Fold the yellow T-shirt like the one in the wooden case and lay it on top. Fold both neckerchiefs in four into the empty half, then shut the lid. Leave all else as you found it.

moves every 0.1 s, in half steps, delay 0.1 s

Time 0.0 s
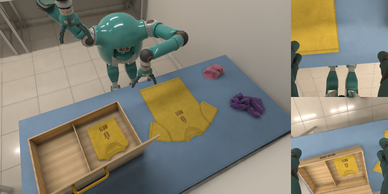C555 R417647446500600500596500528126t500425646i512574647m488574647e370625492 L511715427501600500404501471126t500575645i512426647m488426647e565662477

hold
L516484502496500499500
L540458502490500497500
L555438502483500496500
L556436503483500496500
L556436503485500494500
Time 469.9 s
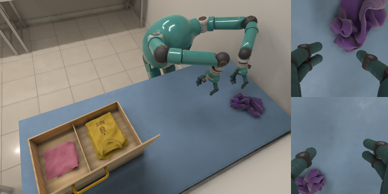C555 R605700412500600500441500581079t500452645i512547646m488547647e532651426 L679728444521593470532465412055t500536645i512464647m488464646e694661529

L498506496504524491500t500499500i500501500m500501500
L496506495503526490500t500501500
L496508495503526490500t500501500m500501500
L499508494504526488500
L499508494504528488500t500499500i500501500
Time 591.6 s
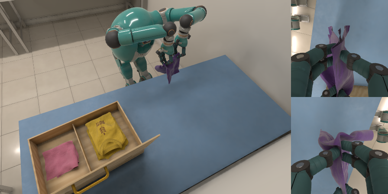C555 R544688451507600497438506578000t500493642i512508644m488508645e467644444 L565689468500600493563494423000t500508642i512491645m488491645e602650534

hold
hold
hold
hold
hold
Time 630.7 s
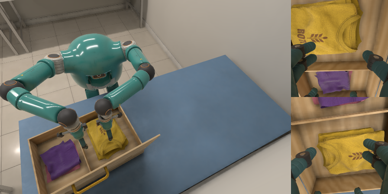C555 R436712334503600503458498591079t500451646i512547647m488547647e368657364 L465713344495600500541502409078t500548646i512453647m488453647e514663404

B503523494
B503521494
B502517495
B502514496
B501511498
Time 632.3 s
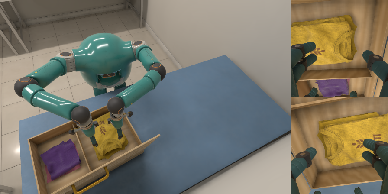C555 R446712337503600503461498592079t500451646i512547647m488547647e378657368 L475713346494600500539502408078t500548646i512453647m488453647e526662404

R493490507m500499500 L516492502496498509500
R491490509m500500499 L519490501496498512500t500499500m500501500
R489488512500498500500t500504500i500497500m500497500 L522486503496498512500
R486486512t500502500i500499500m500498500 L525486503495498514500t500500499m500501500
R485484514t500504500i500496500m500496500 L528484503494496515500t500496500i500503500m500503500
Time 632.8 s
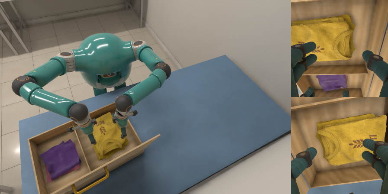C555 R444709339503600503460499592075t500454646i512546647m488546647e374655370 L480710347485599496540502408077t500548646i512453647m488453647e535663408

R484484516t500501500i500499500m500499500 L530482502494496518500t500498500i500502500m500502500
R483482517500498500500t500503500i500497500m500497500 L535480503493496520500t500495500i500504500m500504500
R480480518t500500499i500499500m500499500 L537480504493496520500t500499500i500501500m500501500
R479478519499498502500t500500499 L538478505492496521500e552504534
R479478519t500501500 L539476503491496523500t500499500i500501500m500501500
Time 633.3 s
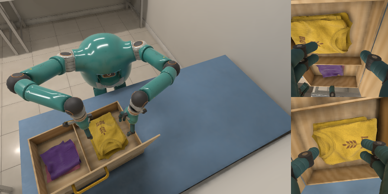C555 R439704343503600502459499591070t500456645i512543647m488543647e369653372 L488705347468594489543504410071t500544645i512456647m488456647e549665415

R478476521t500501500i500499500m500499500 L544476504491496523500t500499500
R477476523500498500500i500499500 L544476504491496526500
R477474523t500504500i500497500m500497500 L545474505490496527500t500496500i500503500m500503500
R474474523502498501500t500502500i500497500m500497500 L548474505490494527500t500498500i500502500m500502500
R475474524t500506500i500495500m500495500 L548474505490494527500t500495500i500504500m500504500
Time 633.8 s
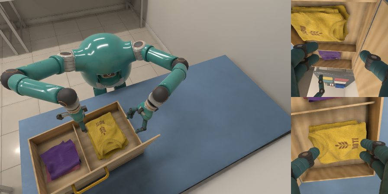C555 R432697349502600502457499590066t500459645i512542647m488542647e362651376 L499698348448583479546506411067t500542645i512458647m488458647e563670426

R474472523500498500500t500502500i500497500m500497500 L548474505490494527500t500499500i500502500m500502500
R473472525t500505500i500496500m500496500 L548474505490496527500e534518542
R474472526499498502500t500500501i500499500m500499500 L548472502489496529500t500499500e529516538
R474474526499496502500t500504500i500497500m500497500 L543472489489494529500t500499500i500501500m500501500
R476478527t500501500i500499500m500499500 L537470475490494527500i500503500m500503500
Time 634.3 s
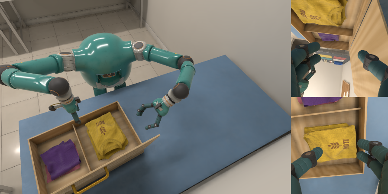C555 R425690356501600501456500590058t500463646i512537647m488537647e355649381 L512690349429564469548511413062t500540645i512460647m488460647e571676436

R475478529t500504500i500497500m500497500 L532470466490496527500t500496500i500504500
R475478529502498501500t500501500i500499500m500499500 L530470462490496527500t500498500m500503500
R476480530t500504500i500497500m500497500 L530472462490494527500t500494499i500504499m500504499
R479482529500498500500t500501500i500499500m500499500 L530470465490494527500t500499500i500502500m500502500
R479482527499498502500t500504499i500497499m500497499 L529472467491494526500t500496500i500503500m500503500
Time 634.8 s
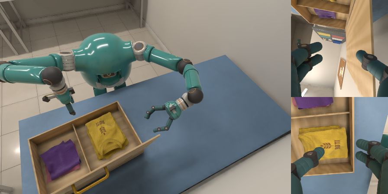C555 R418684364501600501454500589051t500467645i512535647m488535647e349649385 L520681339418541460549515414053t500535645i512465646m488464646e570682432

R479482527t500501500i500499500m500499500e484492518 L526474467491494523500t500500501i500500501m500500501e484530474
R480482525500498500500t500499500i500498500m500498500 L523476467492496521500i500501500m500501500e479534468
R481484523t500499500i500500501m500500501 L523478472492496521500t500499500e480528469
R483486520500498500500t500503500i500497500m500498500 L521478473493496520500t500500499m500502500e480520473
R486486520t500501500m500498500 L520480475494496518500t500499500m500501500e479516475
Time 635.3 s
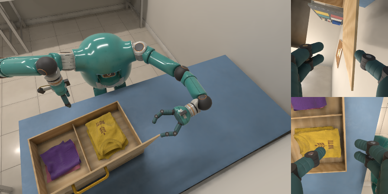C555 R413680371501600500452500588049t500467645i512533647m488533647e345648389 L527674331413519455549519415051t500534646i512466647m488466647e565689425

R486488520t500504499i500496499m500496499 L517482476493496517500i500501500m500502500e479514475
R486490517502498501500t500499500i500499500m500498500 L515484479494496515500m500501500e479512475
R488490513t500499500 L513486482496498512500t500496499i500503499m500503499
R492490511t500499500 L512488484495498511500t500499500i500501500m500501500
R493494510i500499500 L509490487496498509500i500501500
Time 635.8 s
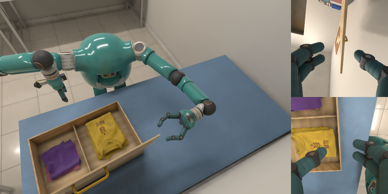C555 R409676375500600500451500587044t500469645i512530647m488530647e342648391 L531669325412505452548522415047t500532645i512468646m488468646e559691419

R494494508i500499500 L507492490497498508500
R497496505t500500501 L503494495
hold
hold
hold
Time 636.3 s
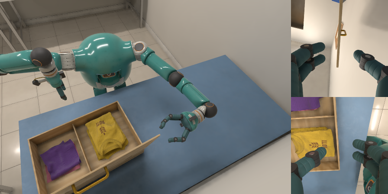C555 R408675377500600500451500587044t500469646i512530647m488530647e342648392 L533667323413500451548522415047t500533646i512468646m488468647e558690418

L481500489t500497500i500503500m500503500
L462500478t500494499i500504500m500504500
L453500473t500497500i500503500m500503500
L457500474t500495500i500504500m500505500
L459500475t500496500i500504500m500505500
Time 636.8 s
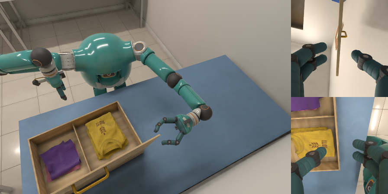C555 R408675377500600500451500587044t500469646i512530647m488530647e342648392 L524667318413500451548522415039t500528645i512472646m488472647e553690414

L460500477t500495500i500504500m500505500
L462500478t500496500i500504500m500505500
L463500479i500504500
L478500487t500495498i500504499m500504499
Lt500499500i500502500m500501500
